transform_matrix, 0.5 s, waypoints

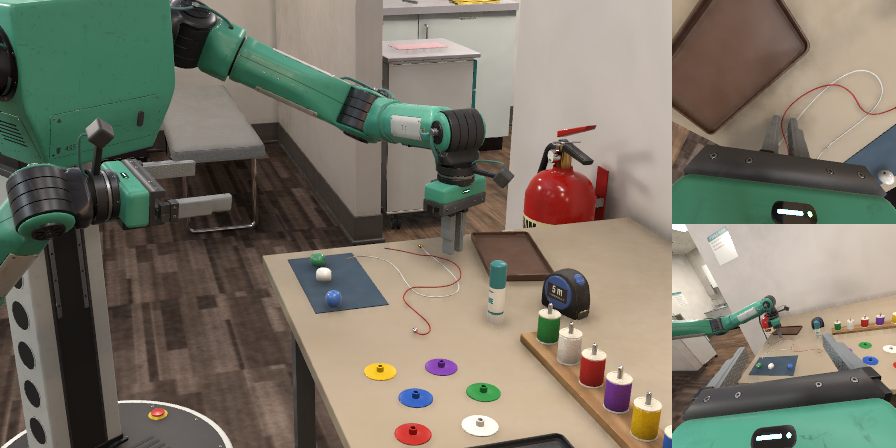R 625 -180 1125, 30 95 -7, 95 -30 -12, 110. L 695 314 903, 0 0 -100, -12 -99 1, 13. Camera 1476 -874 1480, -62 70 -36, 75 66 -1
right matrix: 0.132 0.946 0.297 0.625 0.033 -0.304 0.952 -0.180 0.991 -0.116 -0.071 1.125; gripper: 0.110
left matrix: 0.993 -0.116 -0.002 0.695 -0.116 -0.993 -0.005 0.314 -0.001 0.005 -1.000 0.903; gripper: 0.013

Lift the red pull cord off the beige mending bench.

right matrix: 0.131 0.946 0.298 0.626 0.032 -0.304 0.952 -0.180 0.991 -0.115 -0.070 1.125
left matrix: 0.991 -0.133 -0.005 0.695 -0.133 -0.991 -0.004 0.315 -0.005 0.005 -1.000 0.890
